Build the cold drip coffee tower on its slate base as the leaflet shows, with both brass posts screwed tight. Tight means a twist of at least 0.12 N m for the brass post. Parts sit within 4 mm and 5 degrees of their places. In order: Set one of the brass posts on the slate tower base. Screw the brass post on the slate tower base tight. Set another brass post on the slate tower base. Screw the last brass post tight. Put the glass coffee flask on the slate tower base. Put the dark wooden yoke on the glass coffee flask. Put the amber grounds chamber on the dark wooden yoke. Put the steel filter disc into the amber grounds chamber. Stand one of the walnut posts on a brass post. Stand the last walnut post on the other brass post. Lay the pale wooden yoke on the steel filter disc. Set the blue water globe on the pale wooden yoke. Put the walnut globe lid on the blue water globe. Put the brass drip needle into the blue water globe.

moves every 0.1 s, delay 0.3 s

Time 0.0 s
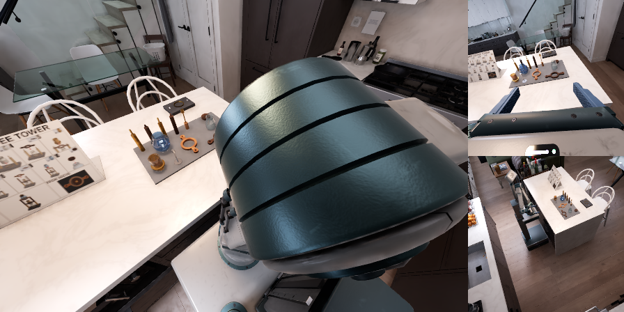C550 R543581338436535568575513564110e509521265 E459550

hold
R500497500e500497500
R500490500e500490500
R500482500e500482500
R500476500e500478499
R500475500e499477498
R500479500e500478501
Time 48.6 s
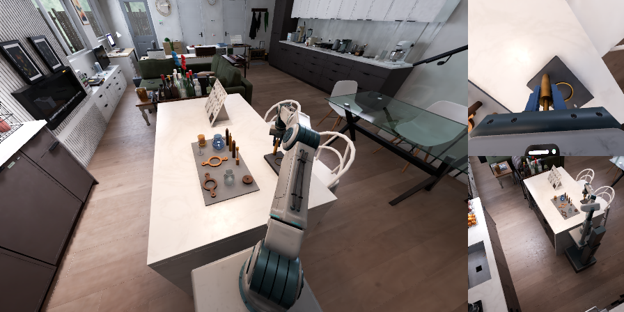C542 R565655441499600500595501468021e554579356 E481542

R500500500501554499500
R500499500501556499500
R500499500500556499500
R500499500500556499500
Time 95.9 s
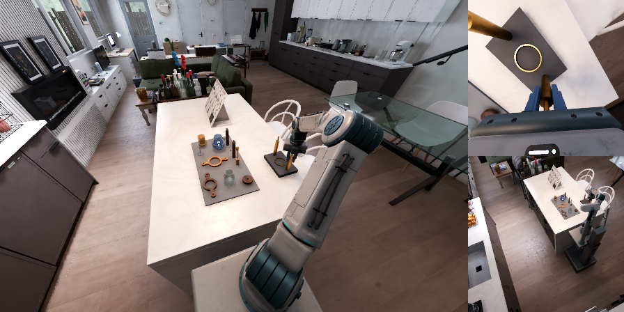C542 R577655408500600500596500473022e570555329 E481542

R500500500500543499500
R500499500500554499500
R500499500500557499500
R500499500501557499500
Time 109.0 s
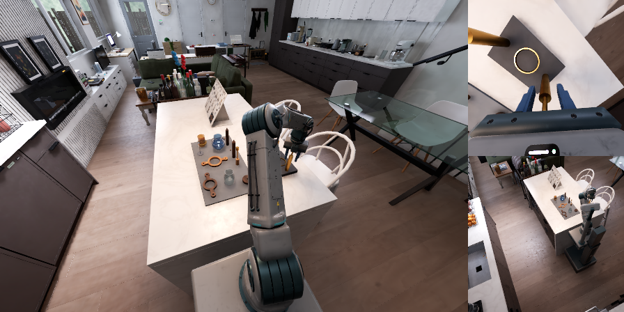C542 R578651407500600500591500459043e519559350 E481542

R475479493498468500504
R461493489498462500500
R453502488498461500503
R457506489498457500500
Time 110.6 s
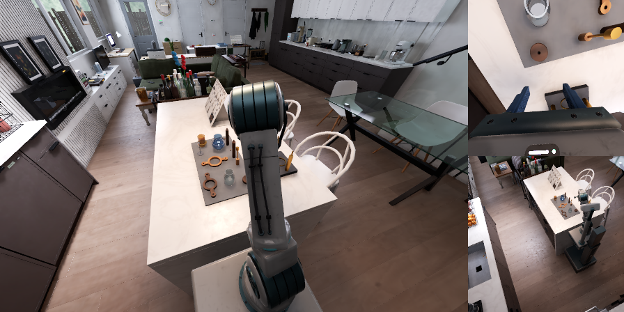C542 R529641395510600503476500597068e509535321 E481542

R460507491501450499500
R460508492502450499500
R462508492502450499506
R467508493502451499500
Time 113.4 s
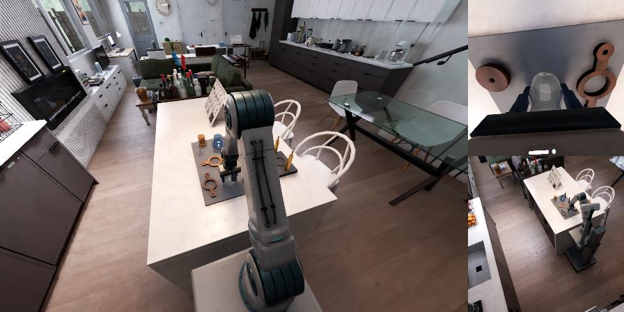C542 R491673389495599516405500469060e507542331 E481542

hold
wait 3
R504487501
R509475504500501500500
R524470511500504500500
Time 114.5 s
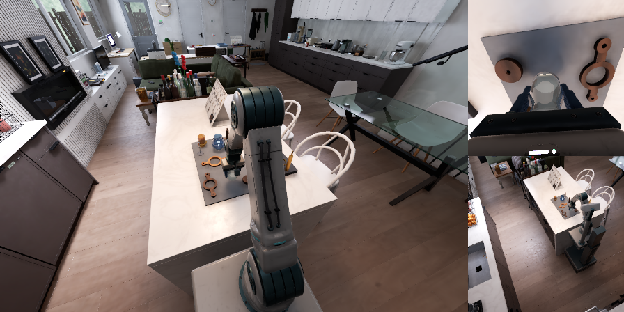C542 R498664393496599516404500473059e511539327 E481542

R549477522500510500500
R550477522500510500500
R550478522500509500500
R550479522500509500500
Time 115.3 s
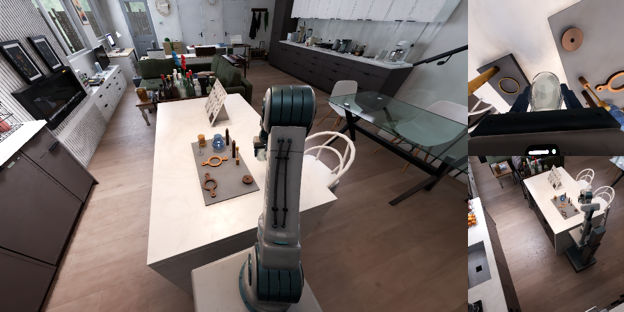C542 R539646411500599516400500499059e526538328 E481542

R546518521500510500500
R537533517501509499500
R528542513501509499500
R517539508501506500500
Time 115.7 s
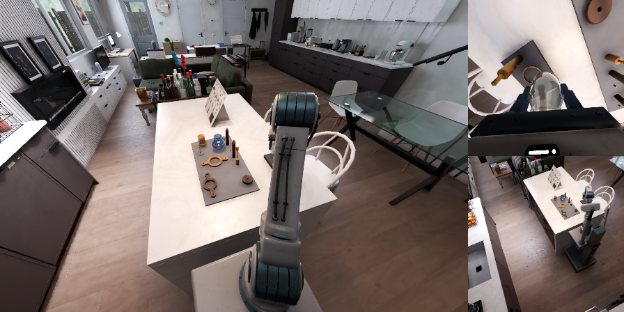C542 R558643419502599516401500514059e533544335 E481542

R509529505
R503516502
R500508501
R499504500
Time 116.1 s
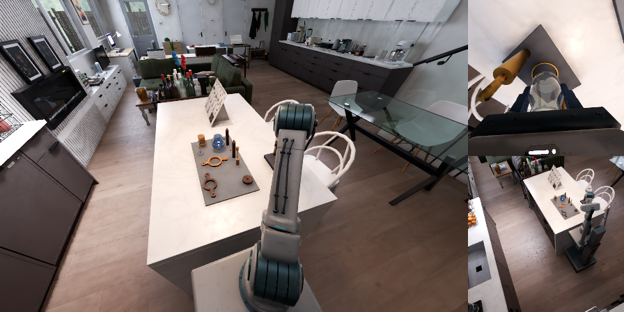C542 R571660425504599516403500526059e539555344 E481542

hold
hold
hold
hold
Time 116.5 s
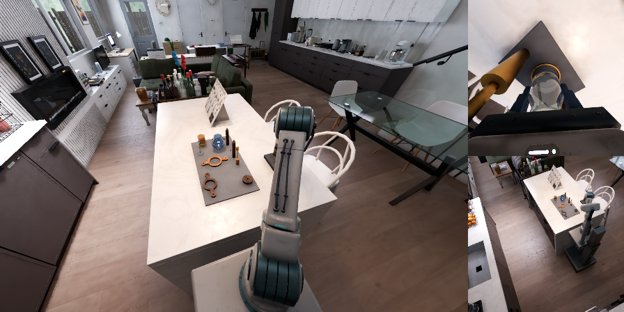C542 R571664426504599516403500526059e541558347 E481542

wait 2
R500506498
R500511498
R500512498499500500500
R499508499
R499507499
R500506500
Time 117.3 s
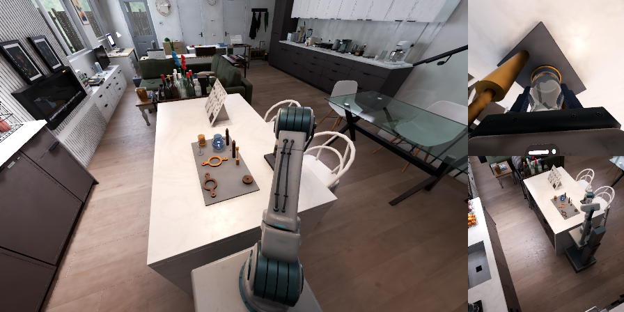C542 R571666425504599516403500526059e541559347 E481542

R500504500
hold
hold
R500501500500500501516
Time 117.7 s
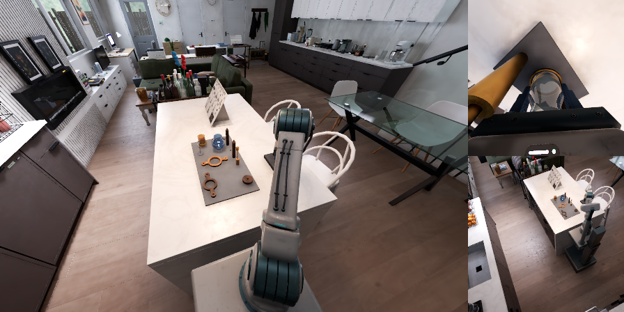C542 R571669425504599515403500526059e541561349 E481542

hold
R500501500500500500500
hold
hold
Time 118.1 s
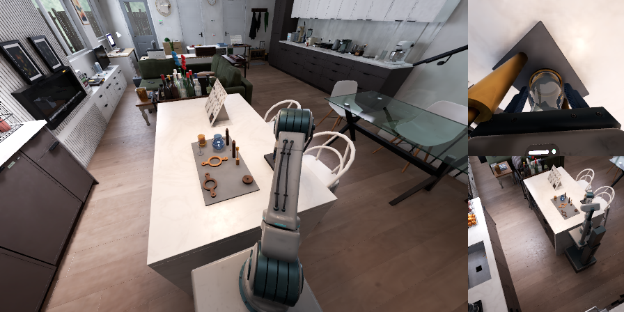C542 R571670425504599516403499526074e541561349 E481542

hold
R500484498
R499468497
R497458495
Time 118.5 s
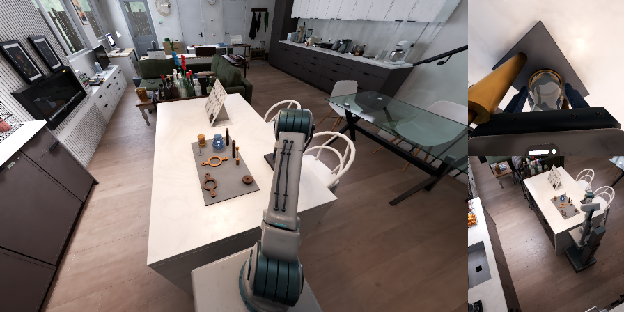C542 R571670425504599516403499526075e541561349 E481542

R492458493500500500503
R480462490501500500500
R467468485502499500503
R457479481502499499500
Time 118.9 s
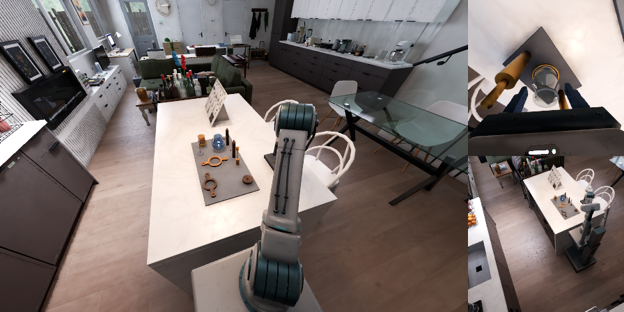C542 R571659424504599516403500526075e540555345 E481542

R452490480502499499503
R449499480503498499500
R449503480504498500500
R449506480504498500500
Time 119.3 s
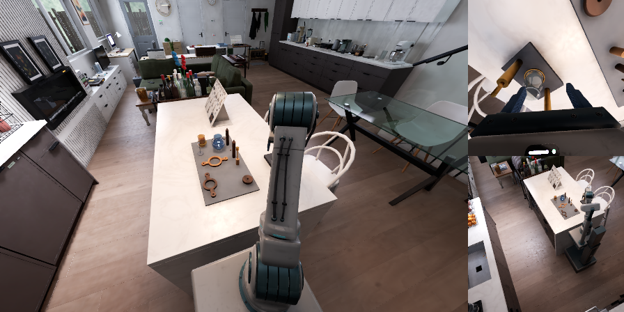C542 R558646419504598518403500525081e532544335 E481542

R449508480504498499504
R449510480503498499500
R449509480503498500500
R450510480503499500500
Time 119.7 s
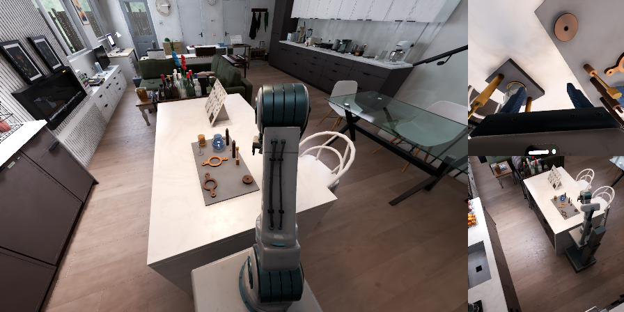C542 R537647410505597524403500522084e522537326 E481542

R450510479503499499505
R449510479503498499500
R448509480504498500500
R449510480504498500500
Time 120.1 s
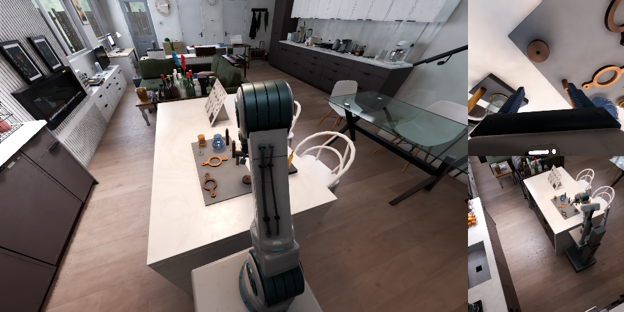C542 R514651401506596529402500520093e512534320 E481542

R449510480503498500504
R449510479503499499500
R450510480503499499503
R450511480503498500500
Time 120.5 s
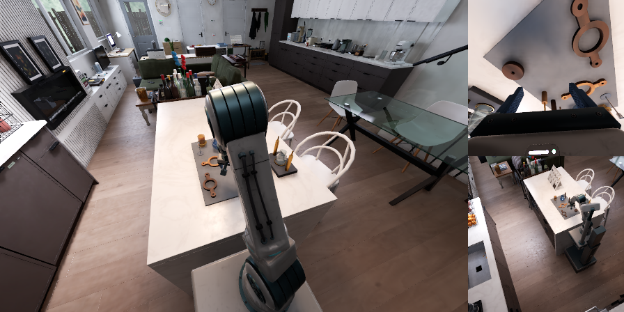C542 R492655392506594534401500517097e499534314 E481542

R454512483504498500500
R466514488
R479515494501499500500
R491512499
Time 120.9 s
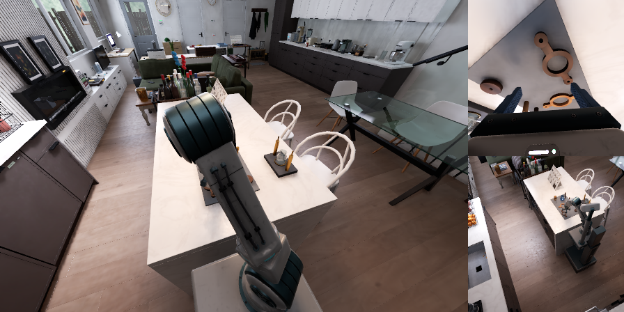C542 R474659385506592538401500516100e484536308 E481542

R498507500
R500503500
hold
hold
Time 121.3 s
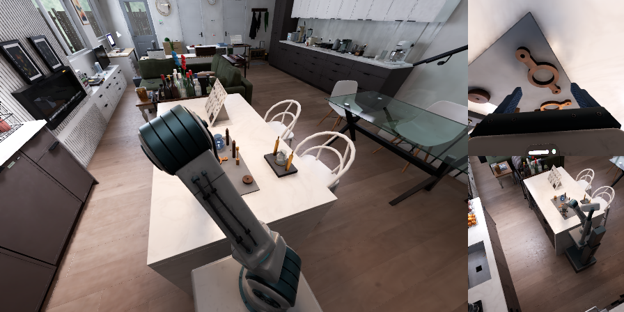C542 R464665382506591540401500514100e474541305 E481542

R500500500
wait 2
R503508502
R505515503
R504518504
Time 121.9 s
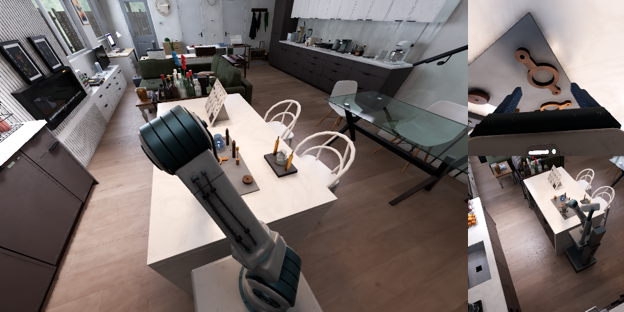C542 R464666382506591540401500514100e474541306 E481542

R502517503
R501516503
R501514503
R501509502
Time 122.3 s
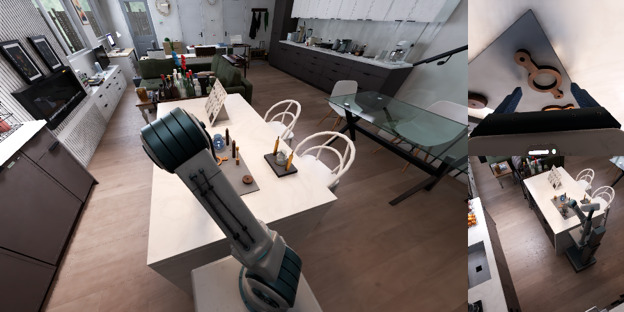C542 R465670383506591540401500514100e472544309 E481542

R500503501
hold
R500500500500500500460
R500500500500500500460
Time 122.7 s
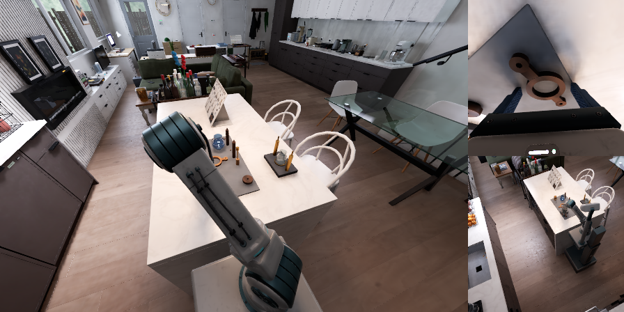C542 R466676384506591540401500514100e470548313 E481542

R500500500500500500460
R500499500500500500490
R500499500500500500490
R500500500500500500490
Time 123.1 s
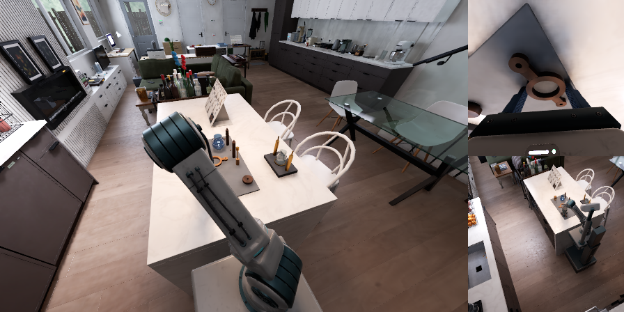C542 R466676384506591540401500514077e470548313 E481542

R500500500
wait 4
R504487500
R510474501
R526468503
R542471505
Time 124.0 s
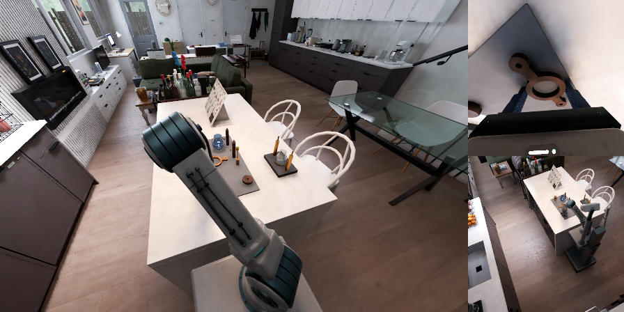C542 R466676384506592540401500514077e470548313 E481542

R551473507500501500500
R553473506
R553473506
R553473507
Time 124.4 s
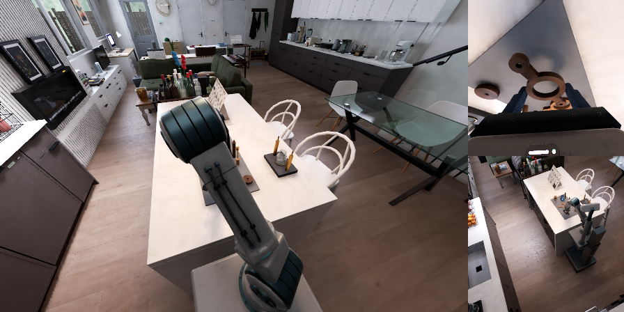C542 R478663385505591540401500514077e481539310 E481542

R552473507500501499500
R552473506
R552472506
R553472507
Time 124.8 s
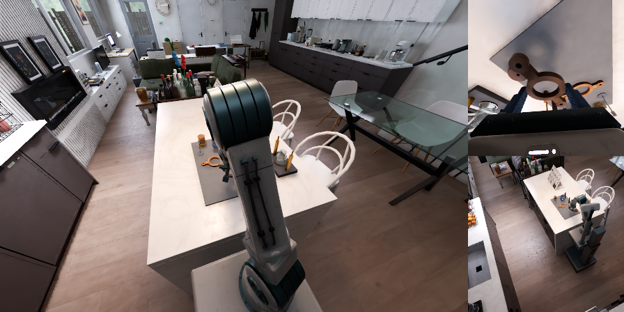C542 R500652388506591540401500515077e500531308 E481542

R553473508
R552475510
R551476514500501500500
R551478518
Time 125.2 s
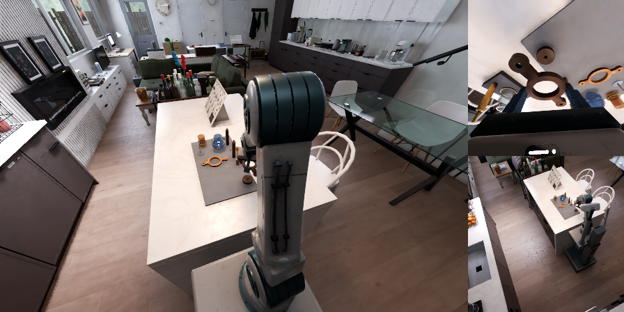C542 R521641391506591540401500515077e515527303 E481542

R550481523
R548485529
R544490536
R541495541500501499500
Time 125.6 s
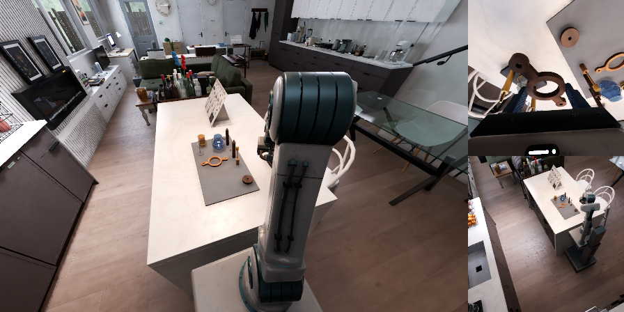C542 R540632396506591540401500516077e523526302 E481542

R538499544
R534502543
R526507533
R517511522
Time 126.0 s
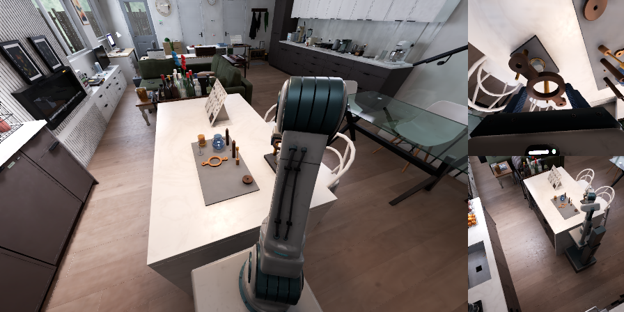C542 R561627412507592540401500517077e530530313 E481542

R508509510
R502506504
R500503500
hold
